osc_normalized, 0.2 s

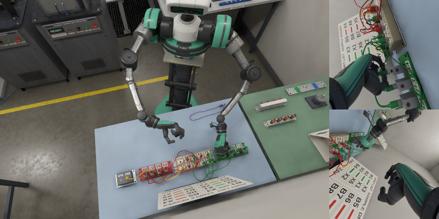R 668 67 1164, 76 63 -17, -64 77 0, 15, tips 17 26 107, 17 68 108, 6 43 74, -10 40 66, -21 39 59. L 614 368 922, 54 71 -46, -81 58 -7, 2, tips 17 -34 106, 22 -58 109, 7 -45 62, -10 -43 56, -22 -42 51. Base. Camera 946 79 2021, -46 -12 -88, -20 98 -3

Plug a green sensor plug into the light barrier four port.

[0.000, 0.000, 0.000, 0.000, 0.000, 0.000, 0.69, 0.000, 0.000, 0.000, 0.000, 0.000, 0.000, 0.000, 0.000, 0.000, 0.000, 0.000, 0.000, 0.000, 0.000, 0.000, -0.004, -0.001, -0.002, 0.000, 0.000, 0.000, 0.99, 0.004, -0.008, -0.008, 0.001, 0.006, 0.000, 0.000, 0.000, 0.000, 0.000, 0.000, 0.000, 0.000, 0.000, 0.000, 0.000, 0.000, 0.000]
